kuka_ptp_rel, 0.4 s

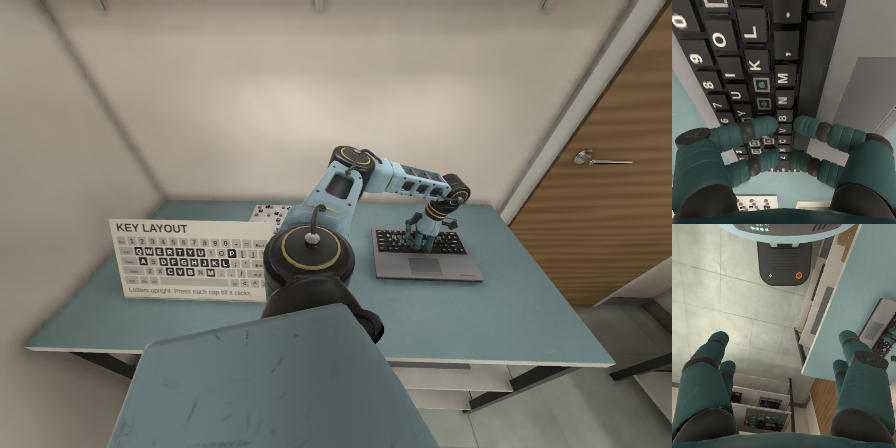R joints 144 19 -90 95 144 -101 -8, 285 -6 1236, 0 0 -100, 0 100 0, 112, tips 19 -66 131, 19 66 131, -19 66 131, -19 -66 131. L joints 81 71 -99 74 -91 87 -101, 420 516 828, -26 7 -96, -26 -97 0, 13, tips 19 16 110, 19 -14 109, -19 -11 108, -19 11 108. Torso joints 668. Base. Head 77 42. Camera 71 83 1375, 16 72 -68, 98 -22 0

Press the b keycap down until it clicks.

L: PTP_REL {A1 -0.12, A2 0.44, A3 0.03, A4 0.56, A5 -0.09, A6 -0.11, A7 0.13}
L: GRIP(0.0)
L: SET_thumb({thumb_x 0.0, thumb_y -3.8, thumb_z -0.3})
L: SET_index({index_x 0.0, index_y 4.2, index_z 0.3})
L: SET_middle({middle_x 0.0, middle_y 3.2, middle_z -0.1})
L: SET_ring({ring_x 0.0, ring_y -3.3, ring_z -0.1})
